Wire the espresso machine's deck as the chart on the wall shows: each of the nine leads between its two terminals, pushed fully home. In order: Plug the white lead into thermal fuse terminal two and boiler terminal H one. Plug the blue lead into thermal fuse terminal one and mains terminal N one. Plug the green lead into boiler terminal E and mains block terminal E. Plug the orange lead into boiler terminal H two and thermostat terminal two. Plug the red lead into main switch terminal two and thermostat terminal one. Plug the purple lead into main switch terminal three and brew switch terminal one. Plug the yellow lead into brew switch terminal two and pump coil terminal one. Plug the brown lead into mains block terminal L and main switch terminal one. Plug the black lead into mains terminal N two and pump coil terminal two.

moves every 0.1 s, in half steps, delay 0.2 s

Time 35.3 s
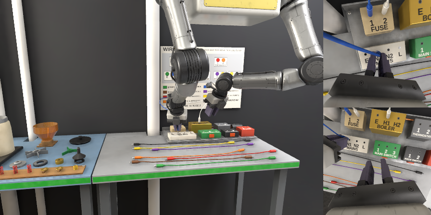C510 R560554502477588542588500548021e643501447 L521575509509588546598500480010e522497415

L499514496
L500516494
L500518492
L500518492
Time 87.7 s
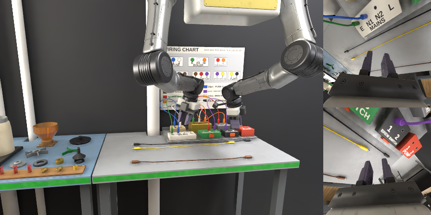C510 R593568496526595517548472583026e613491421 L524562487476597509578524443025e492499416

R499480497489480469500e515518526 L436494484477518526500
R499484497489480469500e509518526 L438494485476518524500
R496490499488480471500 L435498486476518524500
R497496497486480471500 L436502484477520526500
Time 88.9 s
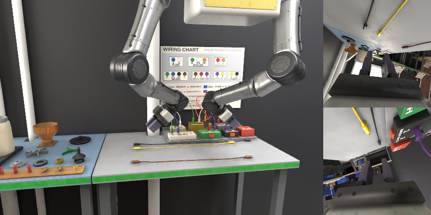C510 R590567494574565517491484598026e608499435 L484567477427567485532515407025e472499426

R489530501491484476500e484516550 L459532491481516521500
R493522502493488481500e489512543 L470524497484512516500
R496512501495494490500e494508525 L484514499491508508500
hold
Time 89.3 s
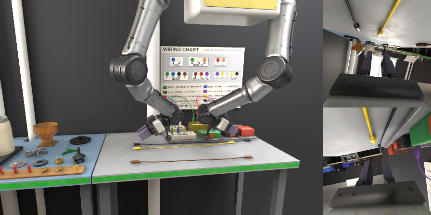C510 R588575494583550524475496597026e604503445 L473574474415551486518503402025e471500432

hold
hold
hold
hold
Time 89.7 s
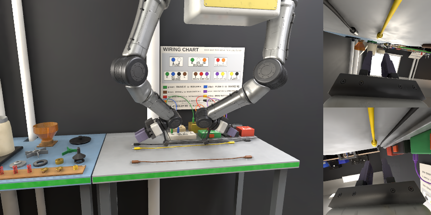C510 R588576494585547525472500596026e603504448 L471576474413547487514500401025e471500433

Re513504512
Re521508521
R499510502500500500492 L502510501500498500491
R499534502500506500500e484506533 L499532502
R497548503500510500500e469506545 L497548503500498500500
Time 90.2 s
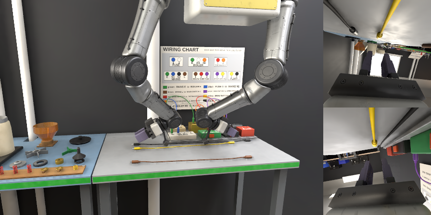C510 R588576494585547525472500596026e605505452 L471576474413547487514500401025e472501434

R496544505e472506548 L498546506
R499532502e484502537 L501532504
R501516498499502502500e493500521
Re498500506 L500504500
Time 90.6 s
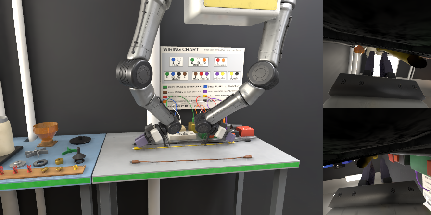C510 R587584494586546521476500597018e601506459 L471584475413547486516500401016e476503437

hold
R500500500500500500482 L501500498500498500483
hold
R500500500 L500500500500500500500
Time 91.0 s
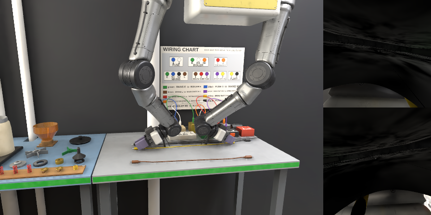C510 R587586494586547520477500597018e600506461 L471586475413547486516500401016e477503439

hold
hold
hold
hold
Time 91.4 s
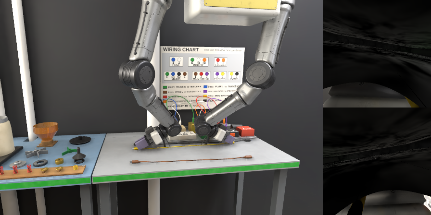C510 R587586494586547520477499597011e600506461 L471586475413547486516500401010e477503438

hold
L500500500e494500506
Le483500516
Le476498524
Le476498530
Le475496532
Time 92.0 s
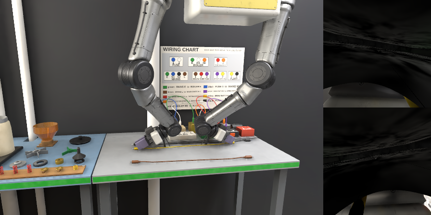C510 R587586494586547520477499597011e600506461 L471586474413547486516500401010e476503440

R497490495499500502500 L502488494503498499500
R497468484503504505500 L509466486506496495500e466486487
R497454461505508512500 L513450464510492488500
R501448437510514522500e548482406 L515448444516486482500
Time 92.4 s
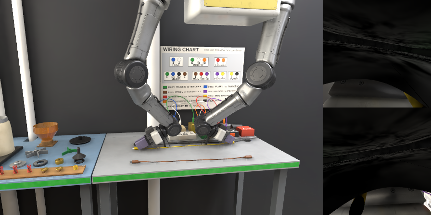C510 R587585494586547520477499597011e600506460 L471585475413547486516501401010e471502445

R506446427513518527500e541468387 L518444434522482477500
R511444426514520528500e529456379 L523440438522480476500
R513438443514520528500e531452392 L531432455524480476500
R518430462514520529500 L539422475524480476500
